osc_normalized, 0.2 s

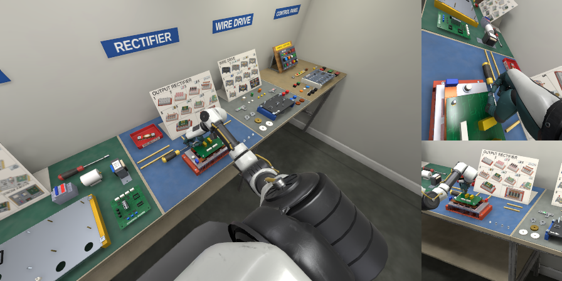R 507 -315 82, 5 7 -100, 61 79 9, 1, tips 18 34 106, 19 57 107, 7 43 71, -9 41 63, -21 39 58. Base. Head -40 48. Camera 52 -56 699, 51 -43 -74, -64 -77 0

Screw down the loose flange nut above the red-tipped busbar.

[-0.005, 0.001, 0.001, 0.002, 0.002, -0.014, 1.00, 0.000, 0.000, 0.000, -0.001, -0.010, -0.006, 0.000, 0.001, -0.014, -0.006, 0.000, -0.014, 0.006, 0.000, -0.009, 0.000, 0.000, 0.000, 0.000, 0.000]
